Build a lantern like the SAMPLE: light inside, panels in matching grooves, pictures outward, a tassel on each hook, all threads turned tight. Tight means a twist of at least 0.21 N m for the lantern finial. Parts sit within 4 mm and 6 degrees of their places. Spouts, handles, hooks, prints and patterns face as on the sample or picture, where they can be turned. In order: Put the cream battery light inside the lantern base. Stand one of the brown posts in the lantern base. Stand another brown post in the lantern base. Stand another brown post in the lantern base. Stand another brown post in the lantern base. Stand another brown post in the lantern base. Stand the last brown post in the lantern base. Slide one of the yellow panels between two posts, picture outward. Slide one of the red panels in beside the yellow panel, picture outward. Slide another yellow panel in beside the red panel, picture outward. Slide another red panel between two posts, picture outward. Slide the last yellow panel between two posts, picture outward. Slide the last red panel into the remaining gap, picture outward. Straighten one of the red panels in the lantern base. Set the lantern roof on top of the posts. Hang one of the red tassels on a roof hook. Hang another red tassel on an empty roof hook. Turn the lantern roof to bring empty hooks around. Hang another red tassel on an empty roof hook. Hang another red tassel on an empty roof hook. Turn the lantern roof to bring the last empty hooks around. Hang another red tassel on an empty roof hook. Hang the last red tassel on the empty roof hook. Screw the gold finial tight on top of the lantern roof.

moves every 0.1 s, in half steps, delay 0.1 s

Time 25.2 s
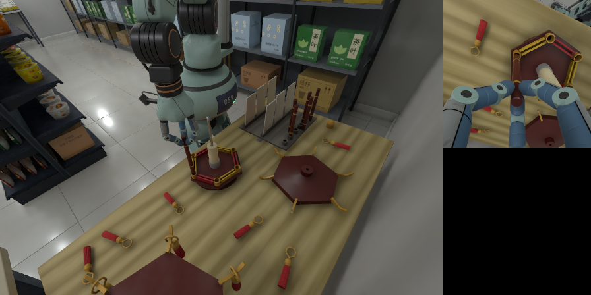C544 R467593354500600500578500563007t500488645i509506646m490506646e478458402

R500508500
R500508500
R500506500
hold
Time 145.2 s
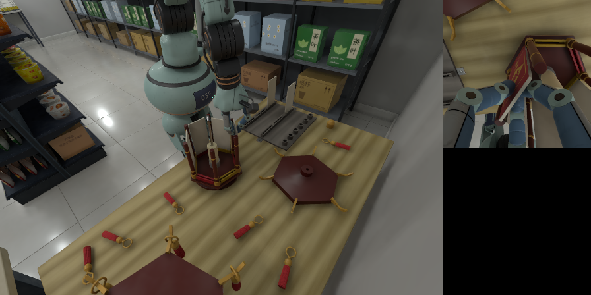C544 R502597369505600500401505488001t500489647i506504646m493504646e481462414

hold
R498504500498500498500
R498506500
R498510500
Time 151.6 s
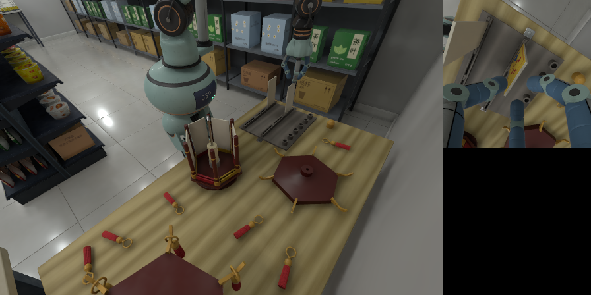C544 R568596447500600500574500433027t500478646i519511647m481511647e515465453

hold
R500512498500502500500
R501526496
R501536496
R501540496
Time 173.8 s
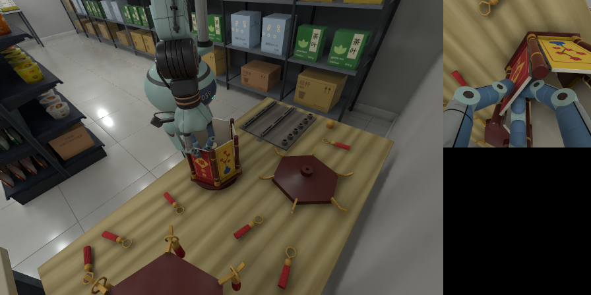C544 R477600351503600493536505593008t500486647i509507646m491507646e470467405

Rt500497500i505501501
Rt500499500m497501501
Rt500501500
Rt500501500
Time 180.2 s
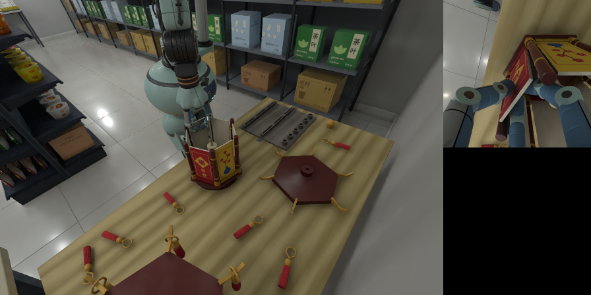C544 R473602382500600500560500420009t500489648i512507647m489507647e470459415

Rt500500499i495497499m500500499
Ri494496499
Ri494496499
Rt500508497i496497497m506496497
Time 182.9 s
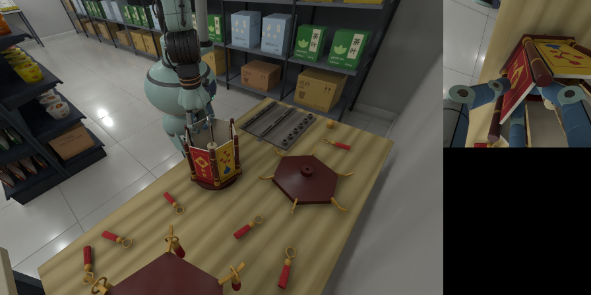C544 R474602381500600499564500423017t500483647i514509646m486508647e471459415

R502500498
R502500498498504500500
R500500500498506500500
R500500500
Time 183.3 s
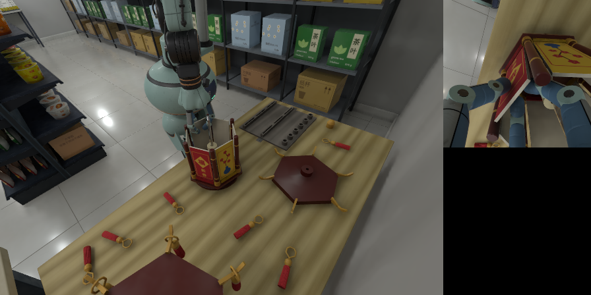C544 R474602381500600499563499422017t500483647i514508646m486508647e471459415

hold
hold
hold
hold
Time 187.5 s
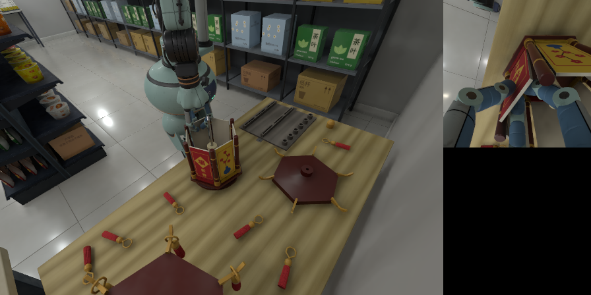C544 R473602382500600501560501420008t500489647i510506647m489507647e470459415

Ri495496499
Ri494496499
Rt500506497i493496496m505497497
Rt500511495i488493492m511493494
Rt500515492i484490487m515491490
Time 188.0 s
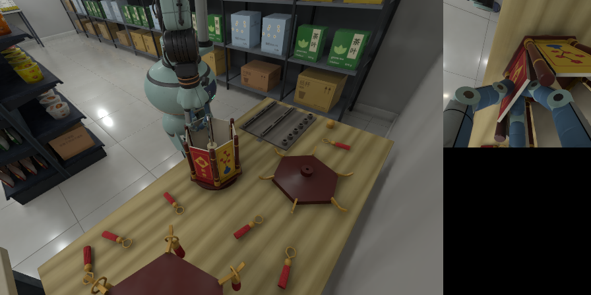C544 R473602382500600501560501420003t500489647i506505647m492505645e470459415

Ri485490489
R503500495t500513493m512492492
R507500491
R505500491
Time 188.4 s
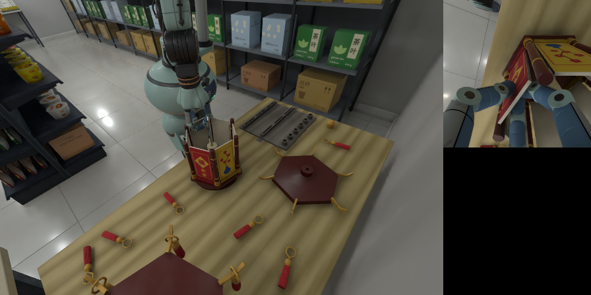C544 R474602381500600501560501420001t500490646i505505646m493505644e470459415

hold
hold
hold
R500500502500494500500
R500502502500490498500
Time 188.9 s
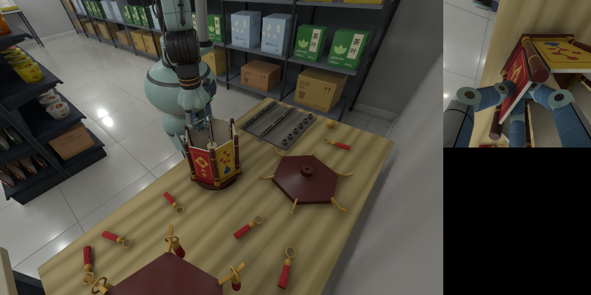C544 R474602381500600501561501421001t500490646i505505646m493505644e471459415

R500502500498492498500
hold
hold
Rt500510495i490492493m509494495
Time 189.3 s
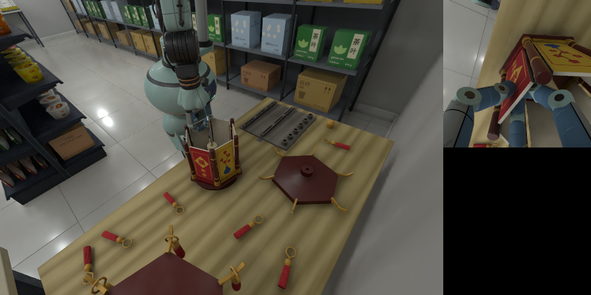C544 R474602381501600500564500423002t500490646i506505646m493505645e470459415

Rt500503499i496497498m503498499
Rt500499500i501501500m499500500
Rt500497500i503501500m497501500
Rt500496499i504502499m496502499
hold
Rt500498500m498501500
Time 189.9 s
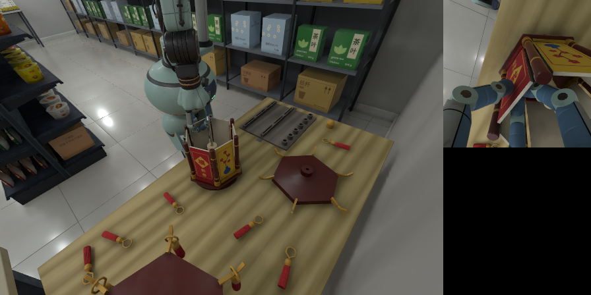C544 R474602381501600500564500424009t500486646i509507646m490506644e470459415

Ri504502501m499501502
Rt500499501i504501501m498501502
hold
hold
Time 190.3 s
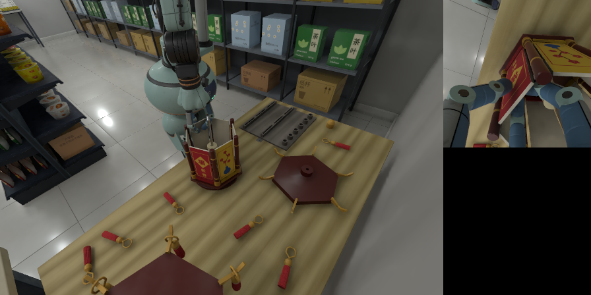C544 R474602381501600500564500424014t500484647i513508646m488508646e470459415

R502500498500504500500m498500501
R502500498500506500500i501500500
R500500500500504500500
hold
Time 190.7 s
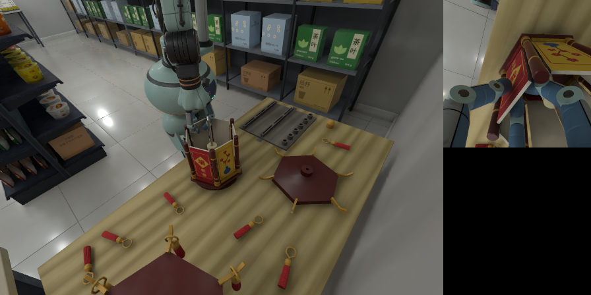C544 R474602381501600500562500422016t500484647i514508646m486508647e470459414

hold
Rt500495500i504502500m496503500
Rt500494500i505503500m495503500
hold
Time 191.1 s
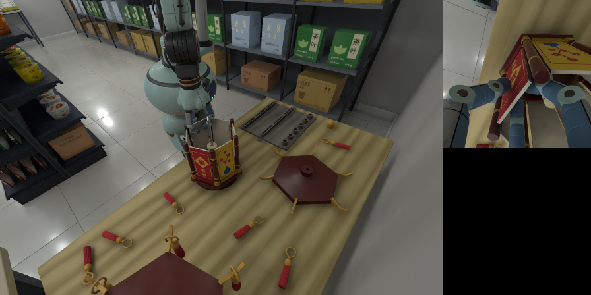C544 R474602381501600500562500422022t500481647i516510646m484509647e470459415

Rm497502500
hold
R502498498
R502494498
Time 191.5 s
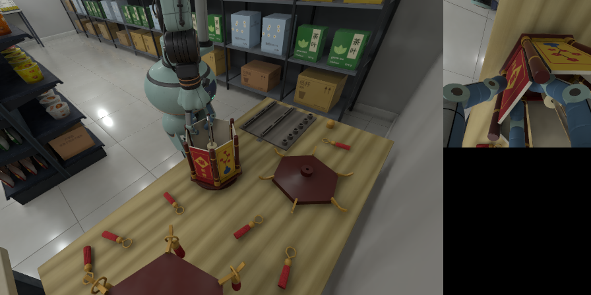C544 R474602381501600500562500422028t500478647i519511646m481511647e470459415

R502486500
R500478500
R500468500
R500460500
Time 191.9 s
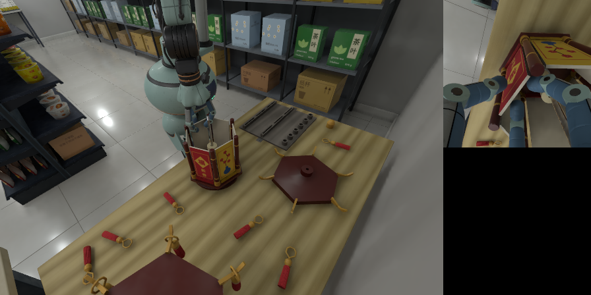C544 R474597381501600500562499422028t500478647i519511646m481511647e470456419

R500460500
R500464500
R500478498
hold
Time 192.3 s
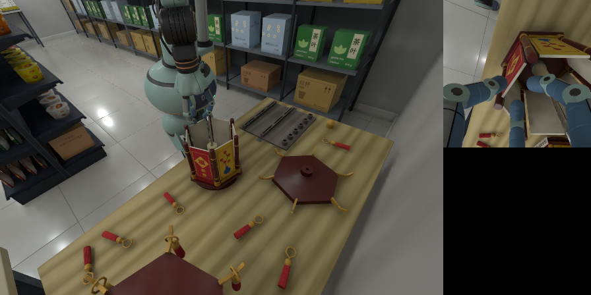C544 R474590381500600500562499422028t500478647i519511646m481511647e468453425

hold
hold
R500476500502498500500t500495500i504502500m496502500
R502450500502494500500t500487500i512506500m489506500
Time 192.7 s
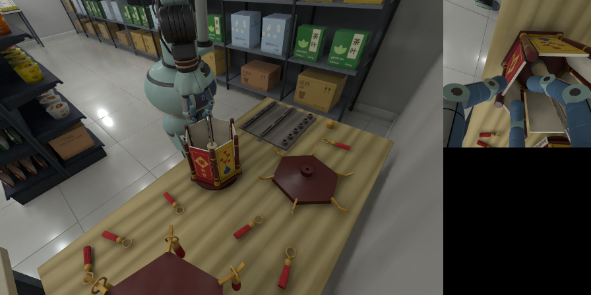C544 R474588380500600500562500422029t500477647i519511646m480511647e468452427

R512430496500488500500i511506500
R525428494500484500500
R544448485500478500500
R564476478500472500500
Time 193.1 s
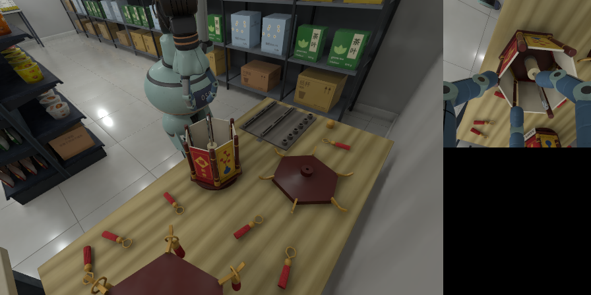C544 R480574379500600500572500430053t500465647i530517647m470517647e467448437

R581508472500468500500
R589530471502468500500
R591540470502468500500
R589542471500468498500
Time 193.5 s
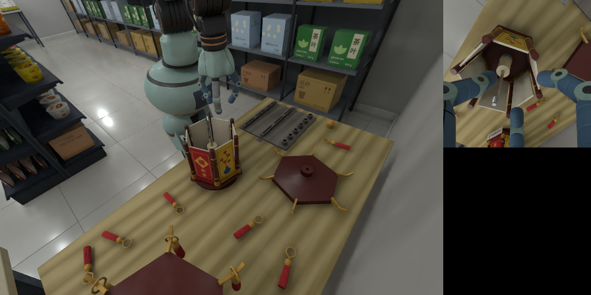C544 R498578373499600501586501449053t500465647i530517647m470517647e476453428

R589542471498468498500
R589542471500470498500
R591544470500468498500
R589544471500468498500
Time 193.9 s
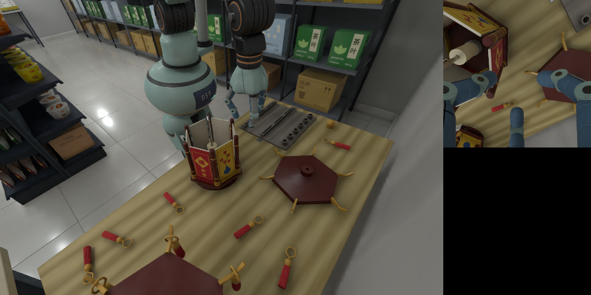C544 R518588366499600501596501472053t500465647i530517647m470517647e488463418

R589544471500468498500
R587548471500468498500
R583554472498470498500
R579558474498470498500
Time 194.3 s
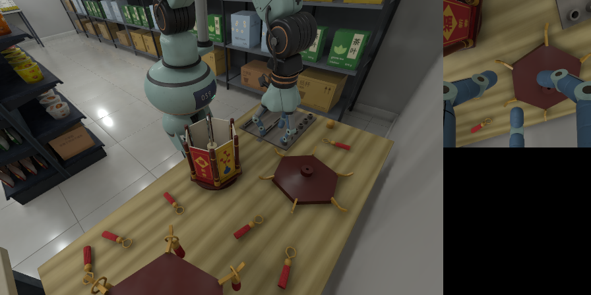C544 R537598360499600501600501495053t500465647i530517647m470517647e500476410

R577564474500470498500
R573568475500472498500
R568570478499472496500
R560566479499474496500
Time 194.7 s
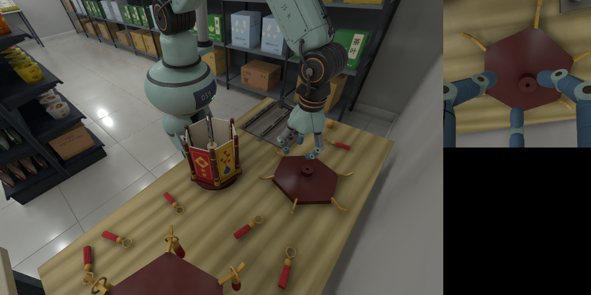C544 R553613355499600502598500518053t500465647i530517647m470517647e511493404

R544556485498482498500
R525542490498490498500
R510522497
hold
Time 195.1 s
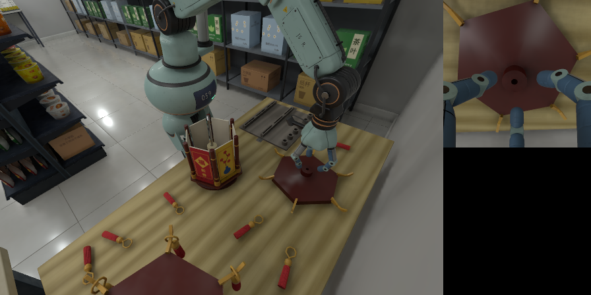C544 R560622353500600501596500527054t500465647i530517647m470517647e515504402

R500500500500500500500
hold
hold
R497514496
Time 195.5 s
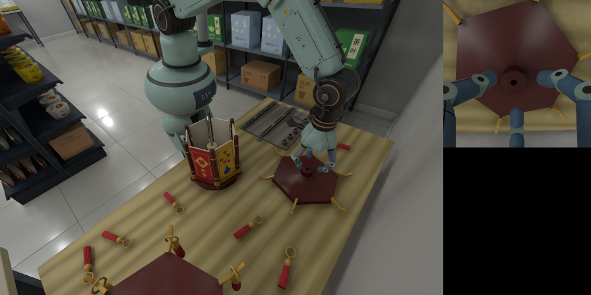C544 R560622353500600501596500527054t500465647i530517647m470517647e515504402

R495530493498500498500
R495538495
R498534498
R500518500
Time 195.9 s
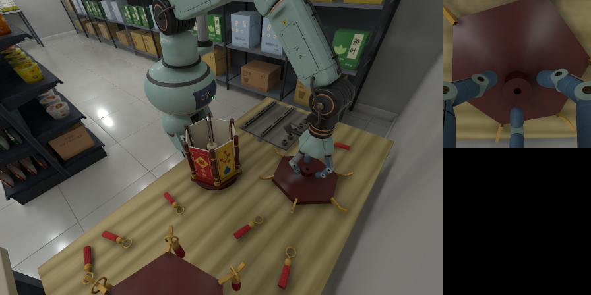C544 R559629352500600500596500527054t500465647i530517647m470517647e516508400

R500506500
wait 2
Rt500506500i496498500m505498500
hold
Ri496498500m505498500
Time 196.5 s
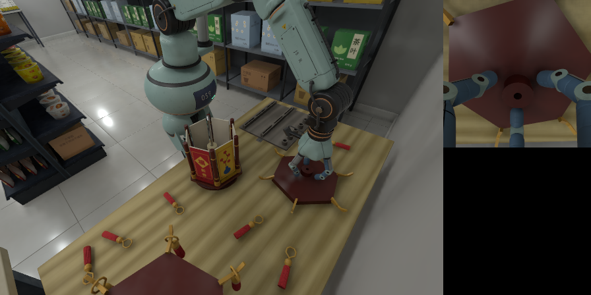C544 R559630352501600500596500527049t500468647i529517647m472516647e516509400

Rt500506500i496498500m505497500
Rt500505500i496498500m504497500
Rt500506500i496498500m504497500
Rt500506500i496497500m505497500
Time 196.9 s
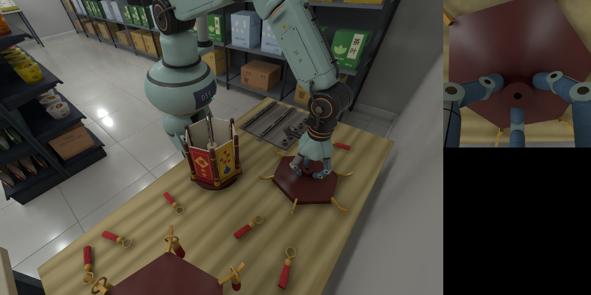C544 R559630352501600500596500527037t500475647i524514647m477513647e516509400

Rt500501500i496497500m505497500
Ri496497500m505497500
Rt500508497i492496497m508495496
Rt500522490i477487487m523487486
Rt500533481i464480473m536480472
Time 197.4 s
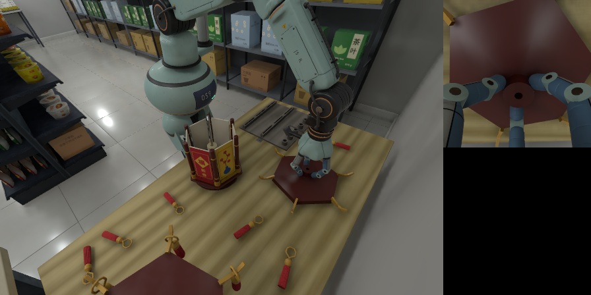C544 R559630352501600500596500527030t500478647i521512647m481511647e516509400

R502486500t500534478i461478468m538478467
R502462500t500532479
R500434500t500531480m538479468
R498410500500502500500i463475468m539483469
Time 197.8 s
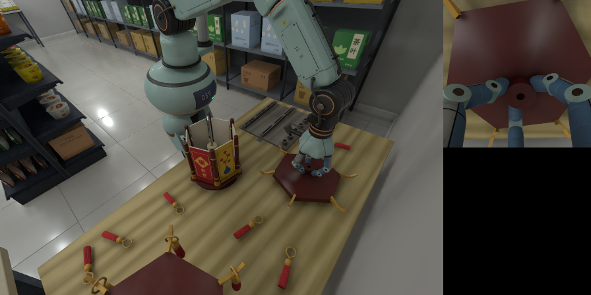C544 R560624352501600500596499527026t500482645i519515646m481506645e515503401

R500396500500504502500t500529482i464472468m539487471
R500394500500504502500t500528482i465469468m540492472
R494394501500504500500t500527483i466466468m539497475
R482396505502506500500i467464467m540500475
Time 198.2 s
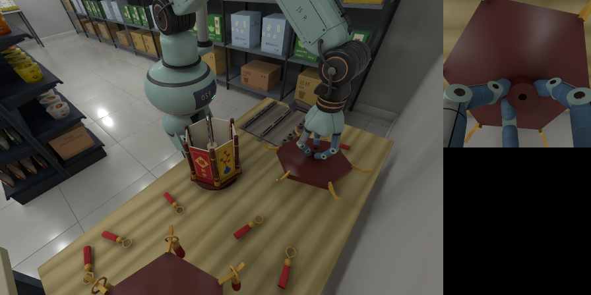C544 R559602352500600499597500525025t500484644i518520646m482498643e510489406

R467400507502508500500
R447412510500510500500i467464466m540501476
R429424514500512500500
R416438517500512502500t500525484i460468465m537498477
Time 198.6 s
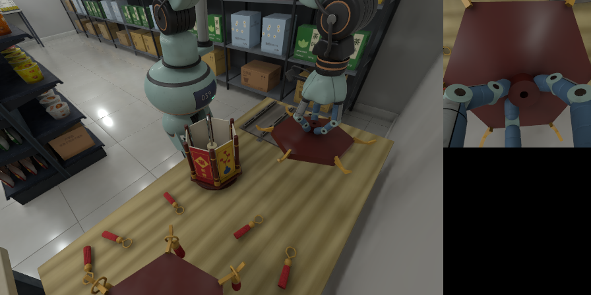C544 R550581353501600499598499518024t500486644i528512647m487505643e500473413

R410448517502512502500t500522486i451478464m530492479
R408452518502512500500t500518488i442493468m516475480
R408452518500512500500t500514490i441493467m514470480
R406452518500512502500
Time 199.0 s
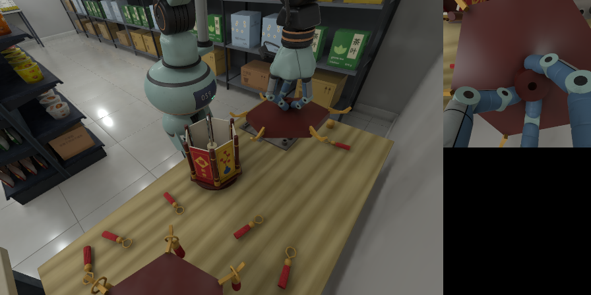C544 R530570357501600500600499509025t500497639i539495645m504519638e487460421

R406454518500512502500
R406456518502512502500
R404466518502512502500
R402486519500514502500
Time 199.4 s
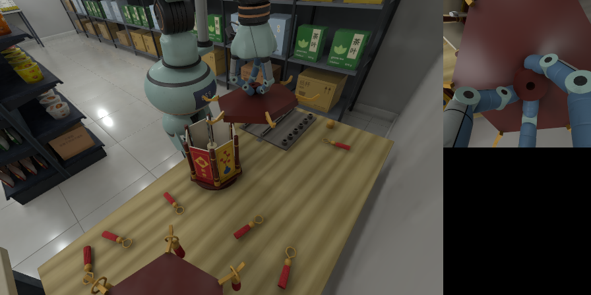C544 R510560362501600500600499499024t500496640i539495645m503517638e475452430

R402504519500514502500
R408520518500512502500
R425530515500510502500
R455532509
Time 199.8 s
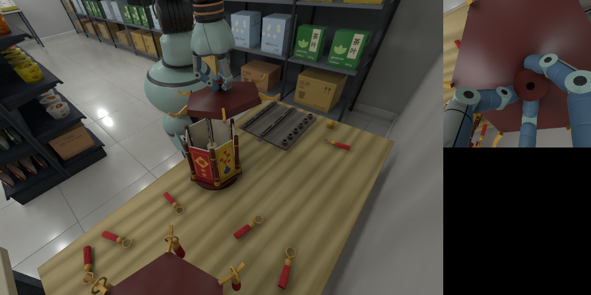C544 R489562366501600499599499490024t500496640i539495645m503517638e469449434

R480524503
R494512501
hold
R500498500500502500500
